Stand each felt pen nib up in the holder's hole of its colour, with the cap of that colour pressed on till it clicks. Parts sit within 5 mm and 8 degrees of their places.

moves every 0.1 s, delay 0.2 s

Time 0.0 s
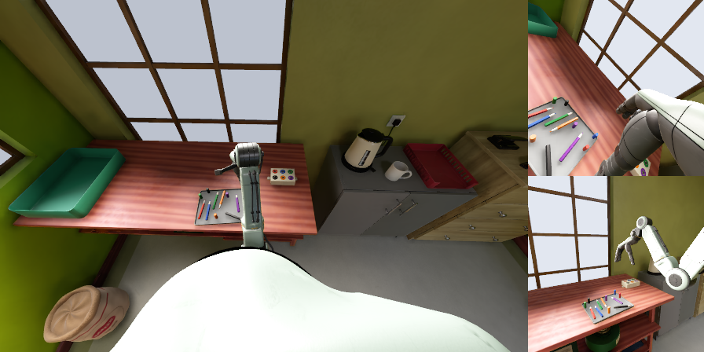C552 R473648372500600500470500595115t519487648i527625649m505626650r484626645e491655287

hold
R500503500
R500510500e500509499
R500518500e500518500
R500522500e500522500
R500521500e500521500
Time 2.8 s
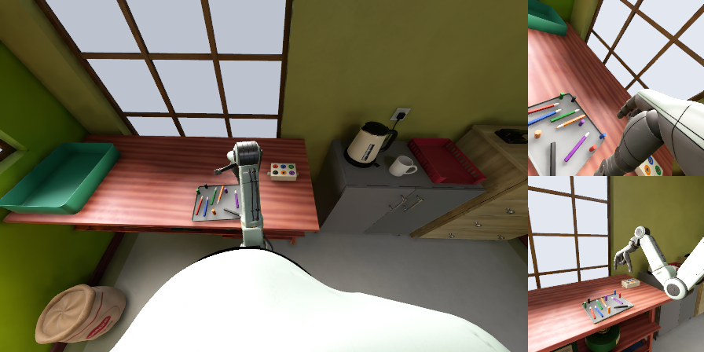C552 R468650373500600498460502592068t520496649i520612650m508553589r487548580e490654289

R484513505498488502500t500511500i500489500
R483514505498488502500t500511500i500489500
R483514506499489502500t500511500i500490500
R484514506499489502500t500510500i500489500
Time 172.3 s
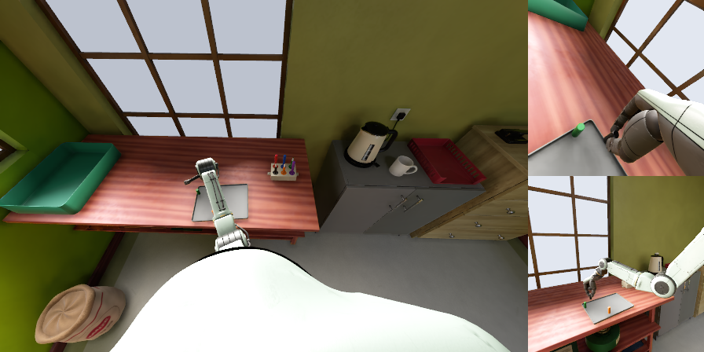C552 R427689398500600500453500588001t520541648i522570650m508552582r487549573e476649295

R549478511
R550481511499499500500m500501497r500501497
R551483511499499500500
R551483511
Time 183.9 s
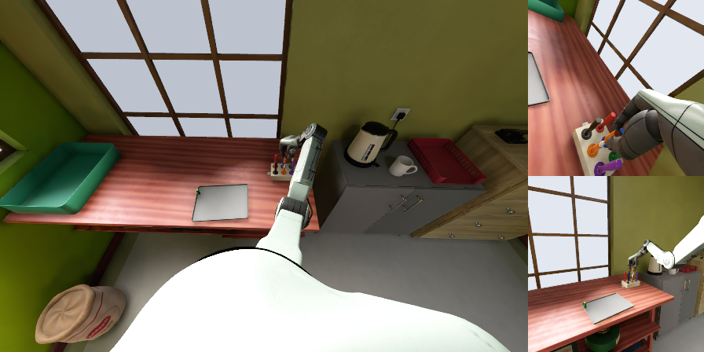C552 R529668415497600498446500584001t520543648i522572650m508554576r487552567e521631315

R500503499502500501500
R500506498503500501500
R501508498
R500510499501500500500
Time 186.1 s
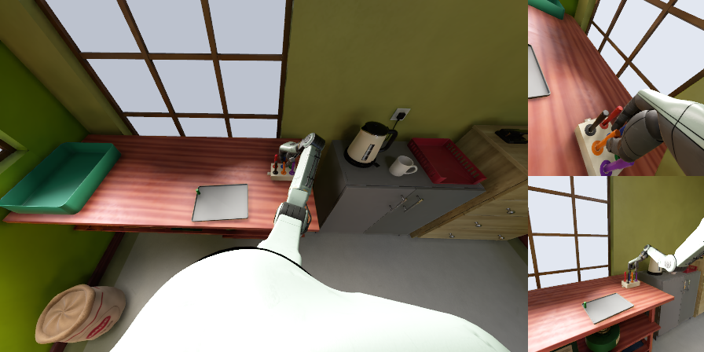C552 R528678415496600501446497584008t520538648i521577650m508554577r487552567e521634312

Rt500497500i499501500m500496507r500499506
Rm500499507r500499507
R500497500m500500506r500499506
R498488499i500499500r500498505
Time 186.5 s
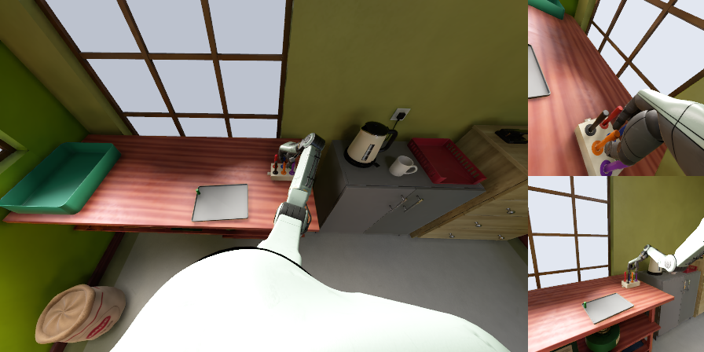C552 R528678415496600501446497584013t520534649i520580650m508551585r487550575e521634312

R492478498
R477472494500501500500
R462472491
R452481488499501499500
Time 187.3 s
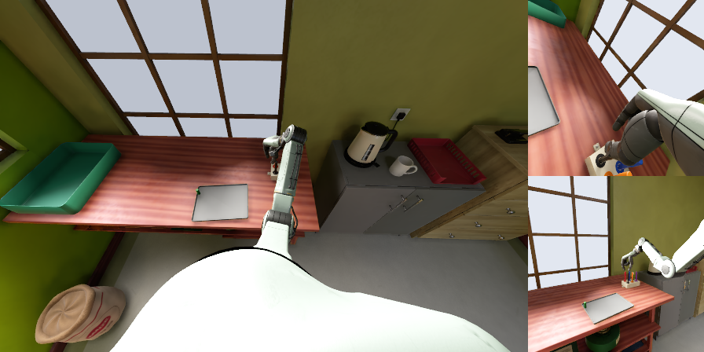C552 R502663409498600502448497585012t520534649i520579650m508552589r487548580e508642307

R446505488500501500500
R447508487499501500500
R448510487
R448511488500501500500
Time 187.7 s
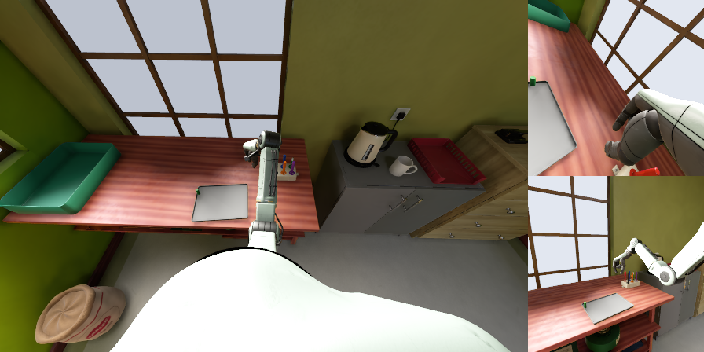C552 R478666403498600501450498586012t520534649i520579650m508552589r487548580e496647302

R448512488500501500500
R448513487500501500500
R448513487500501500500
R449515488
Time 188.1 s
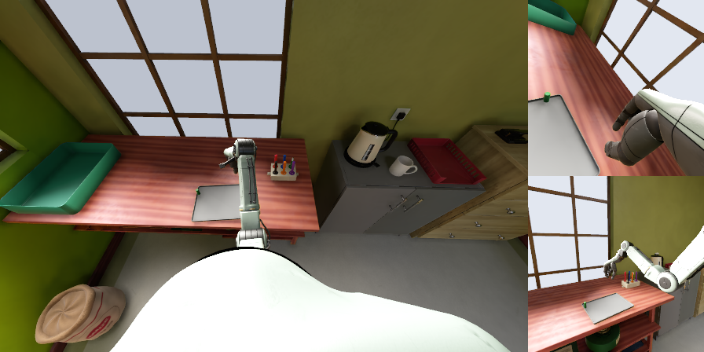C552 R452672397499600501451499587012t520534649i520579650m508552589r487548580e487650296

R450516488500501500500
R450517488
R450518488500501500500
R451520488500501500500
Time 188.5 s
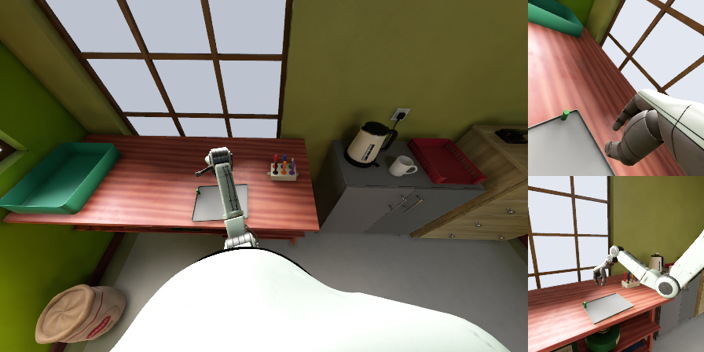C552 R432678392499600500452499588012t520534649i520579650m508552589r487548580e478651292

R453521488500501500500
R462520491500501500500
R473517494
R484512496
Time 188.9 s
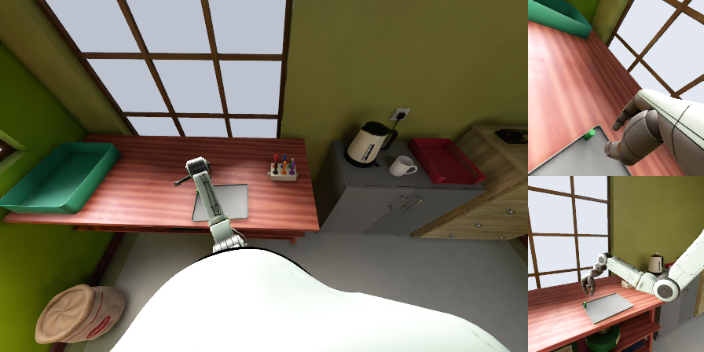C552 R412687388500600500454500589012t520534649i520579650m508552589r487548580e470650290

R493508498
R497505499
hold
hold
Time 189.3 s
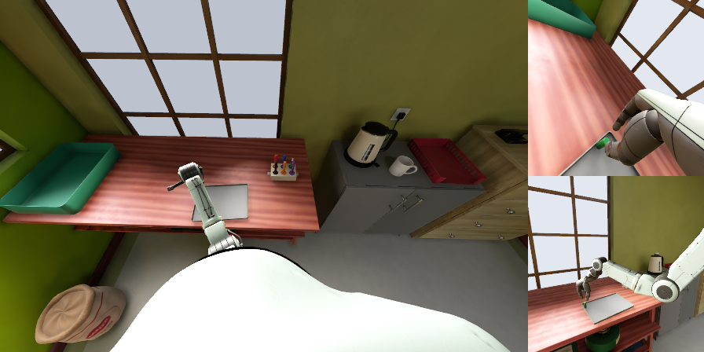C552 R407692386500600500454500589012t520534649i520579650m508552589r487548580e468650289

hold
hold
R501508499500501500500
R501515499
R501518499
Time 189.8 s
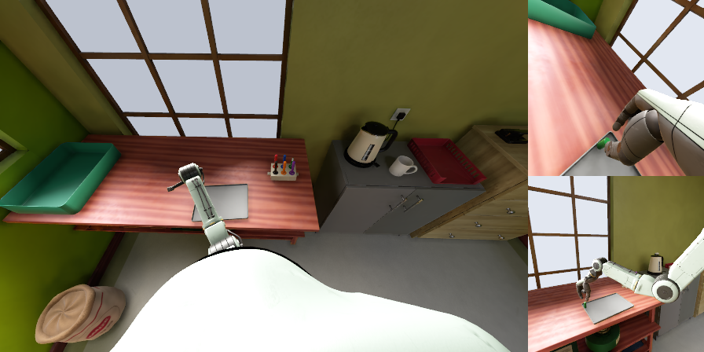C552 R407694386500600500455500589012t520534649i520579650m508552589r487548580e468651289

R500515500t500501500i500499500
R500512500t500504500i501496500
R500507500
Rt499504500i500496500
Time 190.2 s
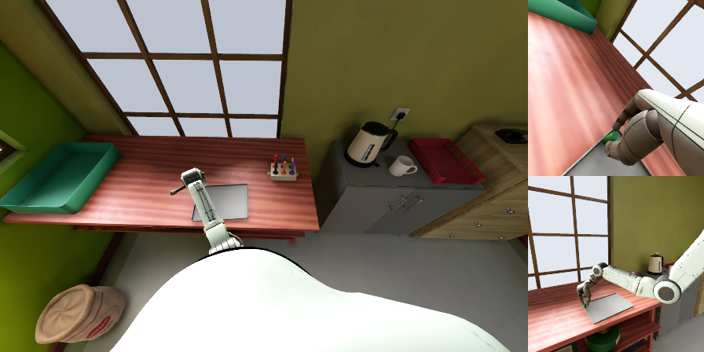C552 R407700386500600500455500589011t520535649i521578650m508552589r487548580e469651288

Rt500504500i500496500
Rt500504500i500496500
Rt500504500i500496500
Rt500499500i500499500
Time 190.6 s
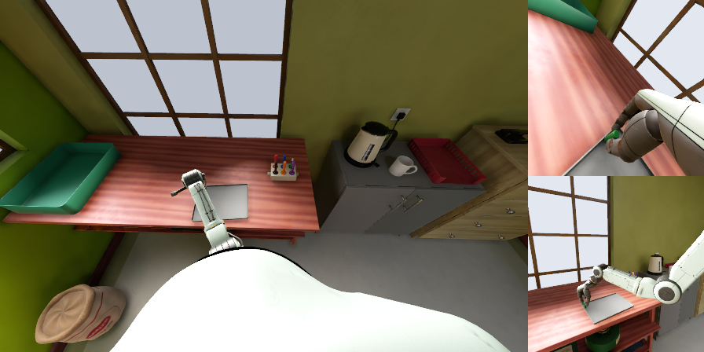C552 R407700386500600500455500589003t520540649i521573650m508552589r487548580e469651287

Rt500506498i501494498m500500499r500500499
R501499500t501513496i502487496m500500496r500500496
R506490502t502518494i503484494
R513480504m500500496r500500496
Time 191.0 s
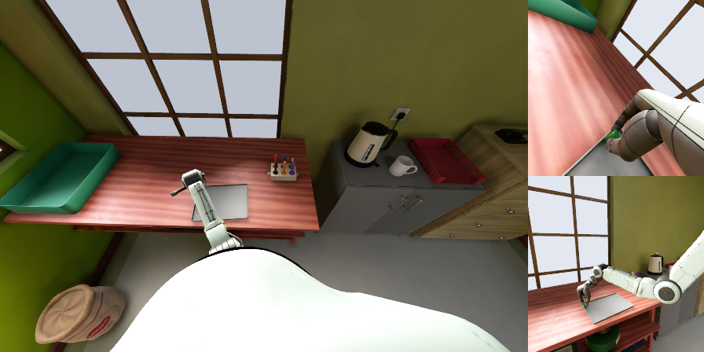C552 R407700386500600500455500589001t519541648i521571650m508553588r487548578e469651287

R525474507i503484494m500500496r500500497
R536472511m500500496r500500497
R543473513m500500496r500500497
R545476514m500500496r500501497
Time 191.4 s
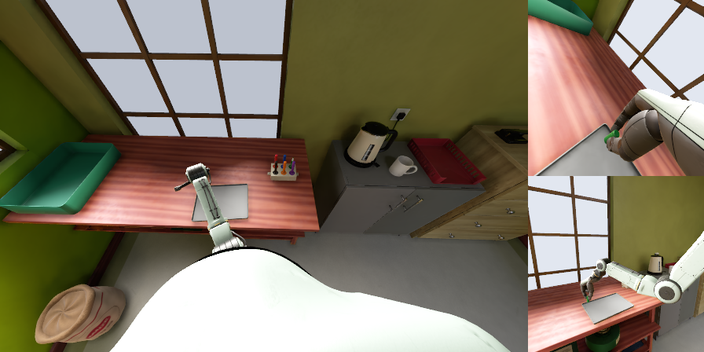C552 R418690389499600501455499589000t519542648i522571650m508553582r487548574e473652289

R545478514500500500500
R546479514m500500497r500501497
R546480514
R547481515500500500500m500501498r500501498
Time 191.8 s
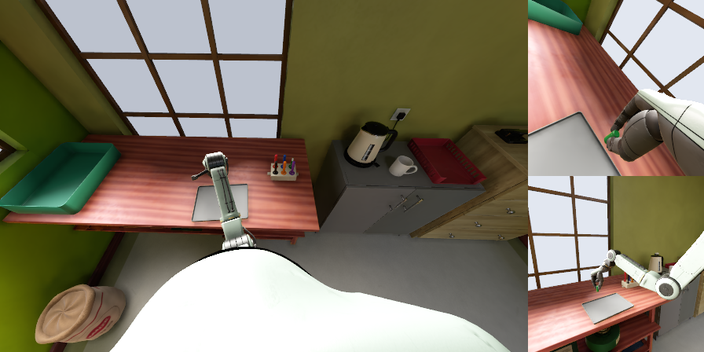C552 R438680395499600501455499589000t519542648i522571650m508553578r487549570e480651292

R547482515
R547484515t503516495r500502499
R547484515500500501500
R548485514
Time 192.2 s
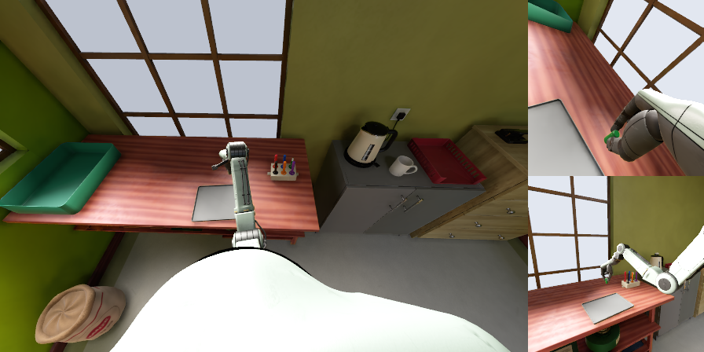C552 R459672402499600501454499589001t519542648i522571650m508554576r487550568e488649298

R548486514
R548486515
R548487515
R548489515
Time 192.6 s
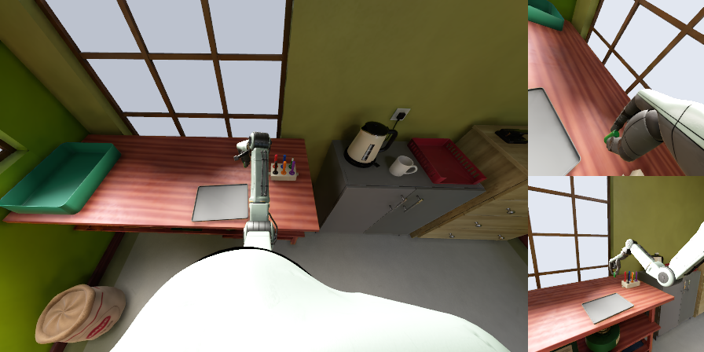C552 R483664409497600501454498589001t520542648i522571650m508554576r487551568e497645305

R549489515
R549490515
R549492515500500501500
R549494515
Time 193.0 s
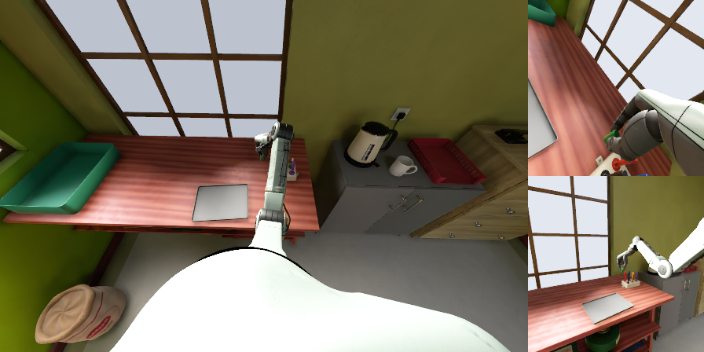C552 R505660415497600501454498589001t520542648i522571650m508554576r487551568e507638312

R550496515
R550499515
R549504515501500500500
R546510514
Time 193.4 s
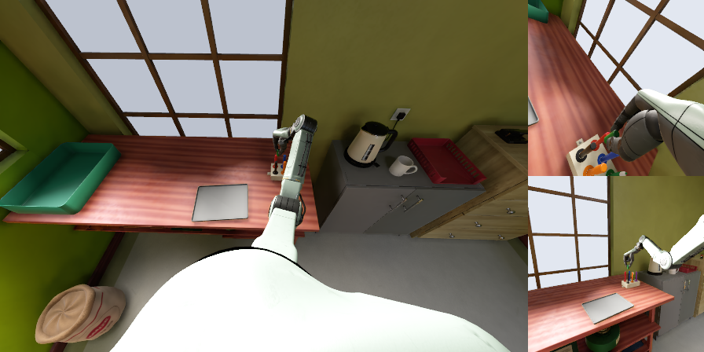C552 R527659422496600500454498589001t520542648i522571650m508554576r487552568e519628319

R535516511
R522519507
R510516503
R503511501
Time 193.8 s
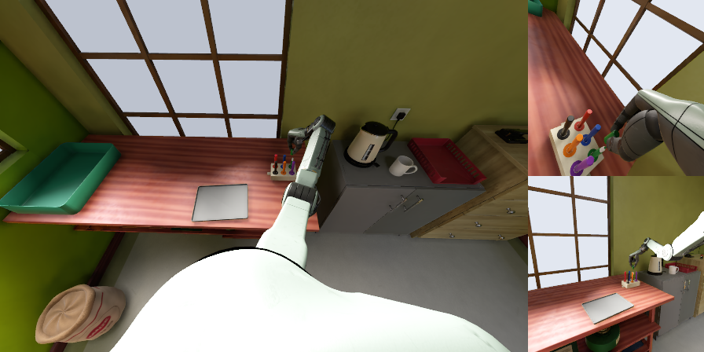C552 R541666426496600500454498589001t520542648i522571650m508554576r487552568e528619322

R500506501
R500503500
hold
Rt504517495
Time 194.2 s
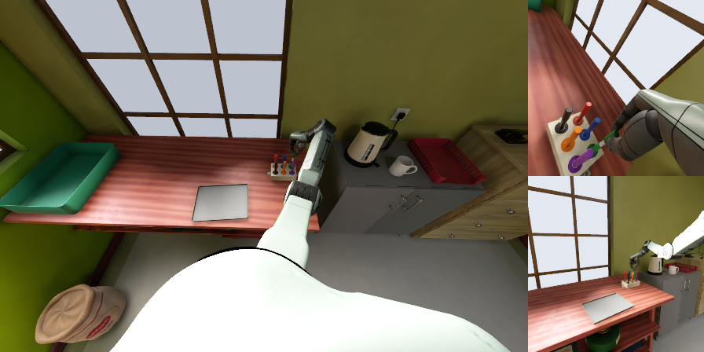C552 R541668426496600501454497589001t520542648i522571650m508554576r487552568e528619322

hold
hold
R499503501
R499506503501500500500
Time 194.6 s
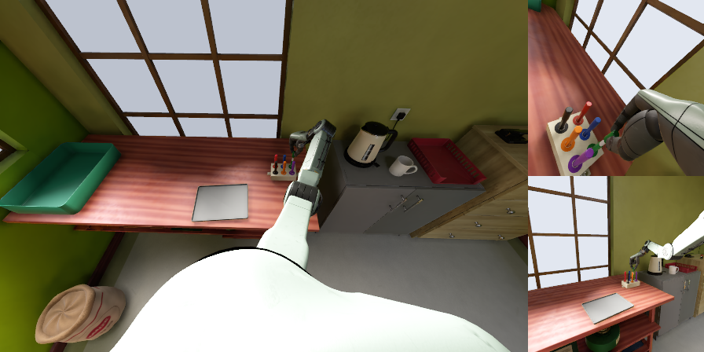C552 R541669426496600501454497589001t521542648i522571650m508554576r487552568e528619322

R499507502
R500508501
R500510500
R500511499
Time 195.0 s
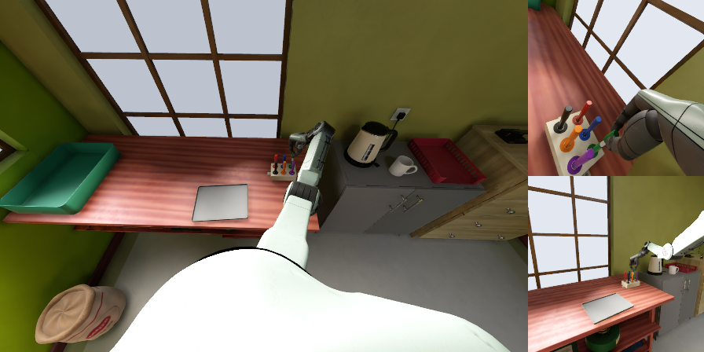C552 R541672427496600502454497589001t521542648i522571650m508554576r487552568e528619322

R500512500500501499500
R500512500
R499509500500500500500
R500506500
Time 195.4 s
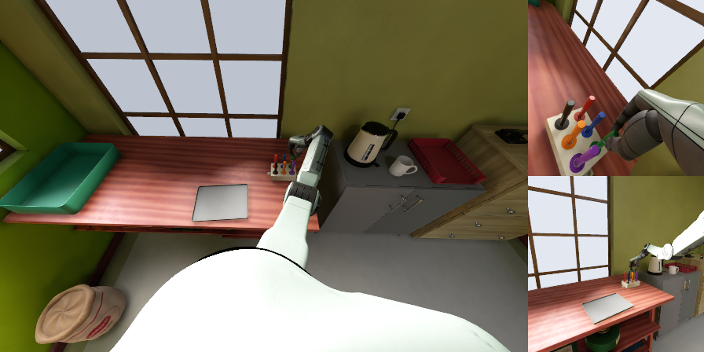C552 R541677427497600502455497589001t521542648i522571650m508554576r487552568e528619322

R500505499
hold
Rt501517494
hold
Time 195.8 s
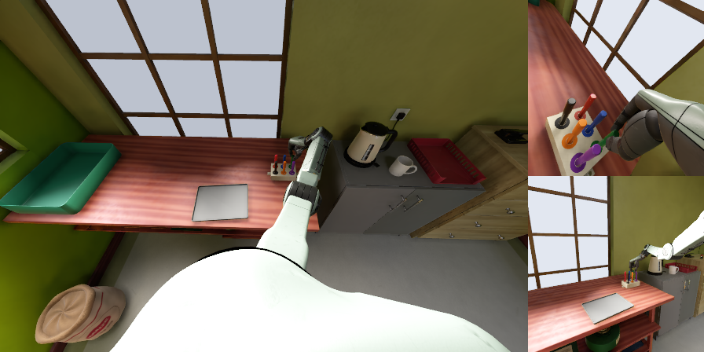C552 R541677428497600502455497589001t521542648i522571650m508554576r487552568e528619323

Rt501513496i501488496
R500503499t501504499i501496499
R500501499t500499500i501500500
R500501500t501499500i501500500
R500501500t501499500i500501500
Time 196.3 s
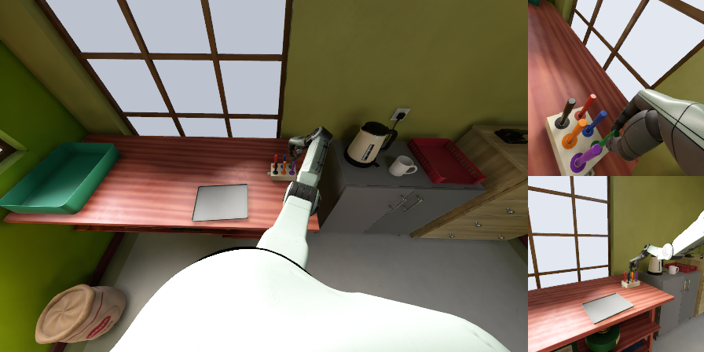C552 R541677427497600502455497589002t521541648i522572650m508554576r487552568e528619322

Rt500499500
Rt500497500i499503500
Rt499493500i498506500m500499504r500498504
Rt499494500m500500507r500499506
Rt499497500i499502500m500497507r500499506
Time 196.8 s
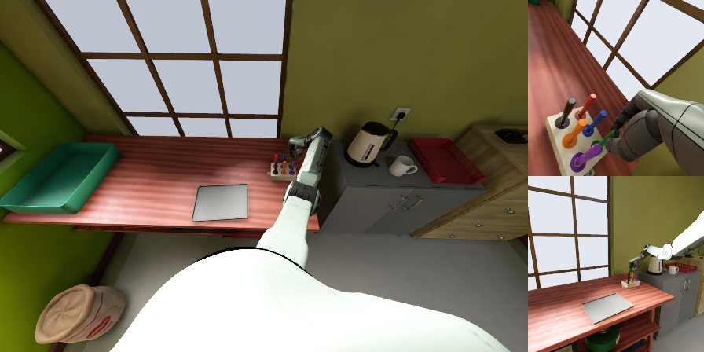C552 R541678427497600502454497589006t521539649i522574650m508554576r487551568e528619322

R499497500m499500507r500499507
R499488499i500499500m499500506
R498478499r500499504
R495473499m500500503r500499502
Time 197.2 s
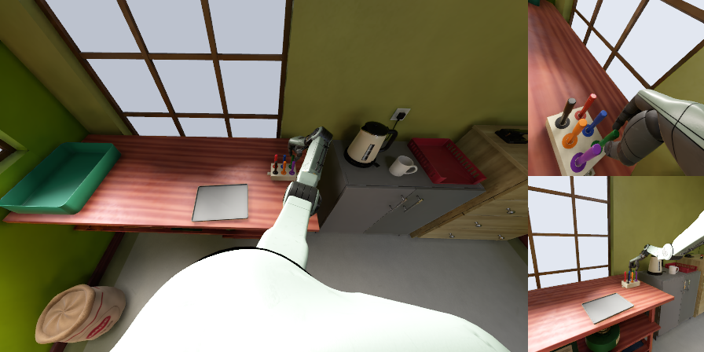C552 R541675427497600502454497589012t520534649i521578650m508552586r487549577e528620322

R491473499
R487474498r500500501
R484475498
R482477498
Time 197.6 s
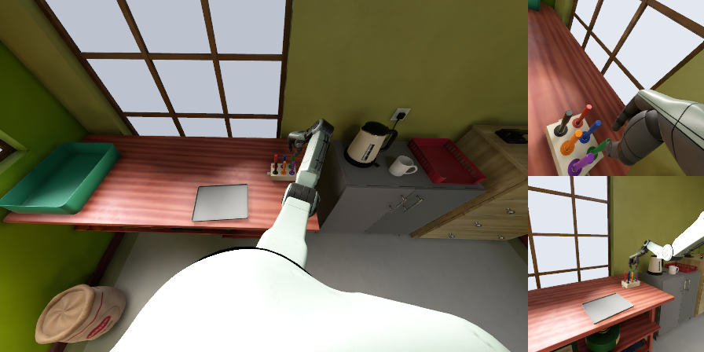C552 R538665427497600502455497589012t520534649i521578650m508552589r487548579e526621322

R482480498
R486486499
R491492499
R496496500
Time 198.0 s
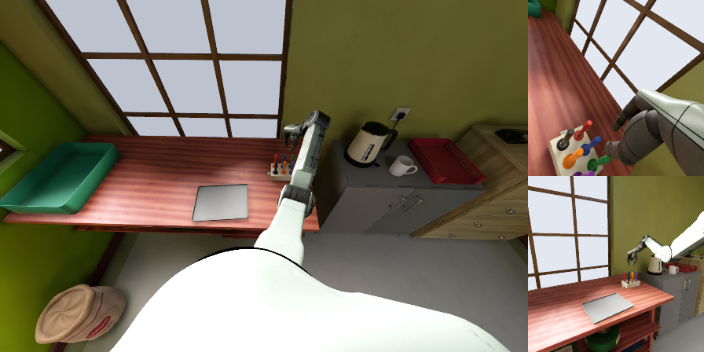C552 R531655426497600502455497589012t520534649i521578650m508552589r487548580e522622322

R498499500
hold
hold
hold
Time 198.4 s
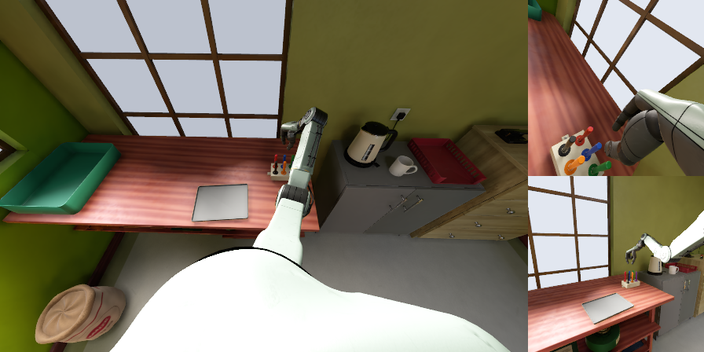C552 R529654426497600502455497589012t520534649i521578650m508552589r487548580e522622322

hold
hold
hold
hold
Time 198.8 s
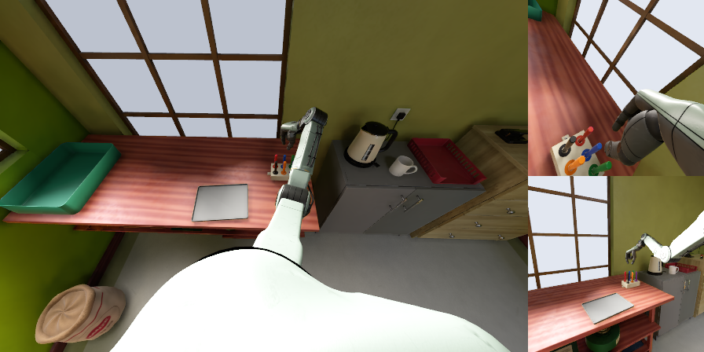C552 R529654426497600502455497589012t520534649i521578650m508552589r487548580e522622322

hold
hold
hold
hold
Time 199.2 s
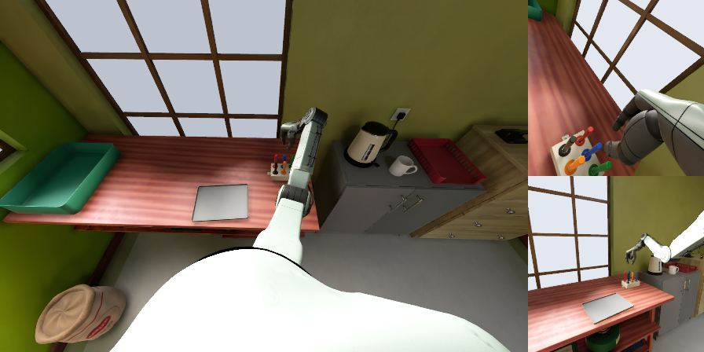C552 R529654426497600502455497589012t520534649i521578650m508552589r487548580e522622322

done
